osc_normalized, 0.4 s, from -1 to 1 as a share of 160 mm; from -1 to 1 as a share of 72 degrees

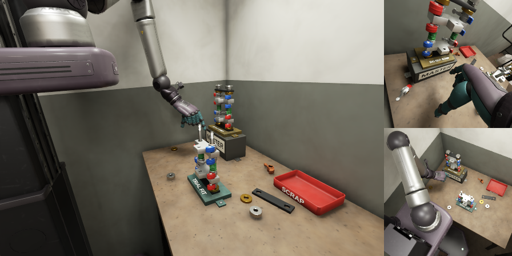R 435 203 134, 15 12 -98, 62 -78 0, 72, tips 15 -12 123, 15 106 124, 6 44 74, -10 41 66, -21 39 60. Base. Camera 165 -512 372, 33 89 -30, 93 -36 -6

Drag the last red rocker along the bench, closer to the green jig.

[0.052, 0.149, 0.091, 0.054, -0.048, 0.204, -0.49, 0.000, 0.000, 0.000, 0.000, 0.000, 0.000, 0.000, 0.000, 0.000, 0.000, 0.000, 0.000, 0.000, 0.000, 0.000, 0.000, 0.000, 0.000]
